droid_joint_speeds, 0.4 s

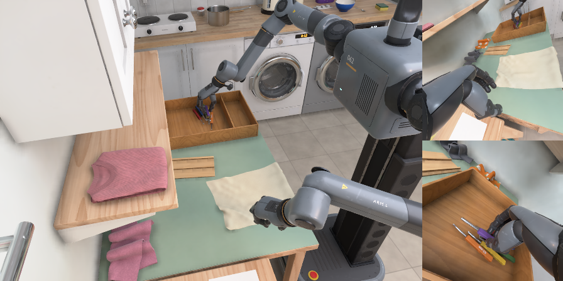R joints 64 92 -114 93 13 -4 95, 541 -481 887, 0 0 -100, 100 -1 0, 10, tips 17 34 123, 25 60 124, 6 61 125, -14 60 121. L joints 1 70 -10 124 87 -60 -14, 464 254 981, -14 -11 -98, -66 75 1, 40, tips 17 -19 123, 26 -75 125, 6 -75 125, -13 -40 67. Torso joints 735. Base. Camera 681 720 1699, -9 -76 -64, -99 16 -5

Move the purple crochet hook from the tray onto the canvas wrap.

[0.09, 0.12, 0.01, 0.22, 0.52, -0.13, -0.54, 1.00, 0.000, 0.000, 0.000, 0.000, 0.000, 0.000, 0.000, 0.000, 0.000, 0.000, 0.000, 0.000, 0.00, 0.00, 0.00, 0.00, 0.00, 0.00, 0.00, 0.58, 0.000, 0.000, 0.000, 0.000, 0.000, 0.000, 0.000, 0.000, 0.000, 0.000, 0.000, 0.000, 0.000, 0.000, 0.000, 0.000]
